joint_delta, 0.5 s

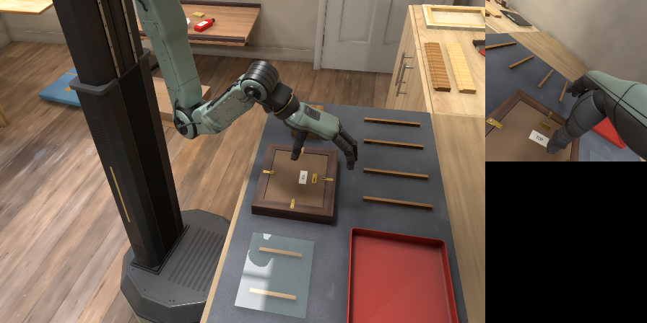R joints 21 6 131 21 -96 -20, 547 -75 132, 14 2 -99, 98 17 14, 115, tips 19 -13 148, 27 125 149, 5 126 150, -16 126 145. Torso joints 714. Base. Camera 691 -870 831, -31 68 -67, 92 38 -4

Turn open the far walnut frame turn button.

R485495500491508505500t500500500 B500500500
